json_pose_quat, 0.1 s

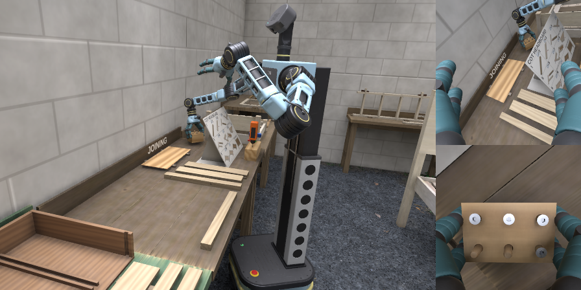R 389 -537 840, -15 31 -94, 90 43 0, 82, tips 19 -49 132, 19 50 132, -19 50 132, -19 -49 132. L 393 101 1291, 16 -90 -40, -95 -2 -32, 112, tips 19 66 131, 19 -66 131, -19 -66 131, -19 66 131. Base. Camera 624 1306 1376, -20 -93 -31, -98 19 4
{"right": {"position": [0.389, -0.537, 0.840], "rotation": [0.148, -0.526, -0.832, -0.092], "gripper": 0.082, "thumb": [0.019, -0.049, 0.132], "index": [0.019, 0.050, 0.132], "middle": [-0.019, 0.050, 0.132], "ring": [-0.019, -0.049, 0.132]}, "left": {"position": [0.393, 0.101, 1.291], "rotation": [0.273, 0.534, -0.644, 0.476], "gripper": 0.112, "thumb": [0.019, 0.066, 0.131], "index": [0.019, -0.066, 0.131], "middle": [-0.019, -0.066, 0.131], "ring": [-0.019, 0.066, 0.131]}, "base": [0.000, 0.000, 0.000]}

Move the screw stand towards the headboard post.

{"right": {"position": [0.388, -0.536, 0.868], "rotation": [0.149, -0.526, -0.832, -0.093], "gripper": 0.068, "thumb": [0.019, -0.001, 0.121], "index": [0.019, -0.020, 0.105], "middle": [-0.019, -0.020, 0.105], "ring": [-0.019, 0.020, 0.106]}, "left": {"position": [0.392, 0.102, 1.291], "rotation": [0.273, 0.533, -0.644, 0.476]}, "base": [0.000, 0.000, 0.001]}
